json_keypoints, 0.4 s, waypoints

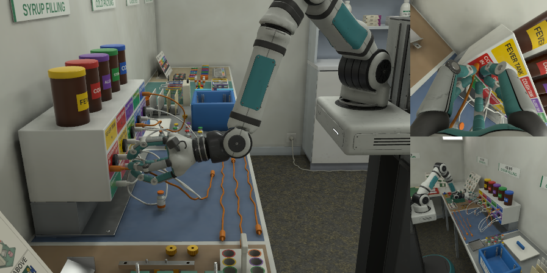R 688 275 994, 98 -1 -19, -1 -100 2, 24, tips 0 -21 145, 18 -6 144, 11 16 144, -11 16 145, -21 -7 146. Base. Camera 496 1192 1375, 2 -94 -33, -100 -2 -2
{"arm": {"points": [570.0, 276.1, 1016.9, 688.0, 296.4, 993.5, 687.5, 252.7, 994.1], "thumb": [0.0, -20.5, 144.5], "index": [18.2, -6.2, 144.5], "middle": [11.0, 15.9, 144.4], "ring": [-11.0, 16.4, 144.7], "little": [-21.1, -7.2, 145.5]}, "base": [0.0, 0.0, 0.000]}

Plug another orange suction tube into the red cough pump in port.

{"arm": {"points": [570.1, 275.3, 1017.0, 688.0, 300.6, 993.8, 687.9, 248.5, 994.7], "thumb": [0.0, -23.7, 146.5], "index": [23.1, -7.8, 146.7], "middle": [14.0, 19.4, 146.5], "ring": [-13.7, 19.0, 146.2], "little": [-24.3, -7.9, 146.6]}, "base": [0.6, 0.0, -0.001]}
